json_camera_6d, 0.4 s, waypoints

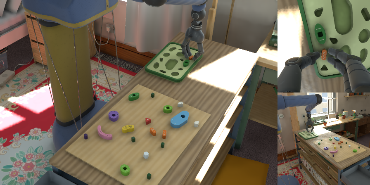R 302 -212 2091, -4 77 64, -72 -46 52, 23, tips 0 -23 176, 15 23 178, -15 23 178. Base. Camera 1185, 1 -78 -63
{"arm": {"position": [0.302, -0.212, 2.091], "rotation": [-0.694, 0.437, -0.572, -0.719, -0.465, 0.517], "gripper": 0.023, "thumb": [0.000, -0.023, 0.176], "index": [0.015, 0.023, 0.178], "middle": [-0.015, 0.023, 0.178]}, "base": [0.000, 0.000, 0.000]}

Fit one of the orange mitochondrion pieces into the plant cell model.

{"arm": {"position": [0.303, -0.216, 2.086], "rotation": [-0.694, 0.437, -0.572, -0.718, -0.465, 0.517], "gripper": 0.027, "thumb": [0.000, -0.027, 0.177], "index": [0.015, 0.023, 0.178], "middle": [-0.015, 0.023, 0.178]}, "base": [0.000, 0.000, 0.000]}
